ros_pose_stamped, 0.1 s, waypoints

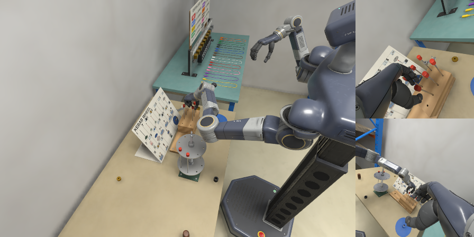R 332 -292 1232, 0 42 -91, 79 55 26, 50, tips 15 14 124, 21 80 125, 4 79 126, -12 80 122, -28 82 109. L 615 -48 939, 0 0 -100, -97 26 0, 29, tips 15 -25 124, 24 -69 126, 6 -69 126, -10 -40 66, -21 -39 59. Base. Camera 165 760 1753, 41 -58 -71, -84 -55 -4
right_pose: {position: {x: 0.3322, y: -0.2918, z: 1.2325}, orientation: {x: -0.432, y: -0.876, z: -0.193, w: 0.093}}
right_gripper: {position: 0.0503}
right_thumb: {thumb_x: 0.0149, thumb_y: 0.0142, thumb_z: 0.1245}
right_index: {index_x: 0.0210, index_y: 0.0795, index_z: 0.1252}
right_middle: {middle_x: 0.0040, middle_y: 0.0794, middle_z: 0.1256}
right_ring: {ring_x: -0.0125, ring_y: 0.0799, ring_z: 0.1217}
right_little: {little_x: -0.0276, little_y: 0.0817, little_z: 0.1093}
left_pose: {position: {x: 0.6150, y: -0.0478, z: 0.9388}, orientation: {x: 0.610, y: -0.793, z: 0.001, w: 0.001}}
left_gripper: {position: 0.0290}
left_thumb: {thumb_x: 0.0153, thumb_y: -0.0246, thumb_z: 0.1245}
left_index: {index_x: 0.0235, index_y: -0.0686, index_z: 0.1257}
left_middle: {middle_x: 0.0058, middle_y: -0.0686, middle_z: 0.1257}
left_ring: {ring_x: -0.0100, ring_y: -0.0404, ring_z: 0.0661}
left_little: {little_x: -0.0212, little_y: -0.0387, little_z: 0.0591}
base: {forward: 0.0000, left: 0.0000, turn_left: 0.000}

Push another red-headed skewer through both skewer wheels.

right_pose: {position: {x: 0.3324, y: -0.2914, z: 1.2325}, orientation: {x: -0.436, y: -0.874, z: -0.193, w: 0.093}}
right_gripper: {position: 0.0498}
right_thumb: {thumb_x: 0.0151, thumb_y: 0.0143, thumb_z: 0.1250}
right_index: {index_x: 0.0210, index_y: 0.0788, index_z: 0.1259}
right_middle: {middle_x: 0.0040, middle_y: 0.0793, middle_z: 0.1256}
right_ring: {ring_x: -0.0125, ring_y: 0.0804, ring_z: 0.1217}
left_pose: {position: {x: 0.6138, y: -0.0491, z: 0.9379}, orientation: {x: 0.607, y: -0.794, z: -0.003, w: -0.001}}
left_gripper: {position: 0.0286}
left_thumb: {thumb_x: 0.0154, thumb_y: -0.0250, thumb_z: 0.1245}
left_index: {index_x: 0.0235, index_y: -0.0685, index_z: 0.1257}
left_middle: {middle_x: 0.0058, middle_y: -0.0686, middle_z: 0.1258}
left_ring: {ring_x: -0.0101, ring_y: -0.0404, ring_z: 0.0663}
left_little: {little_x: -0.0208, little_y: -0.0388, little_z: 0.0587}
base: {forward: 0.0000, left: 0.0001, turn_left: 0.000}
